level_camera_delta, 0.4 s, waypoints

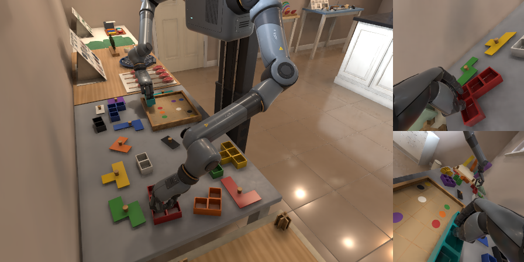R -248 583 1071, 4 99 -10, 37 -11 -92, 0, tips 16 39 124, 24 56 124, 6 55 125, -13 42 57. L -95 613 427, -7 100 -3, 95 7 32, 15, tips 17 -31 124, 25 -63 125, 6 -63 124, -13 -40 67. Base. Camera 674, 0 61 80, 100 0 0

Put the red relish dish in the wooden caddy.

R502510500506493504500t505534482i499484493m500483490r500499500 L498514502501500501501t500500500i500500500m500500500r500500501 B500500500
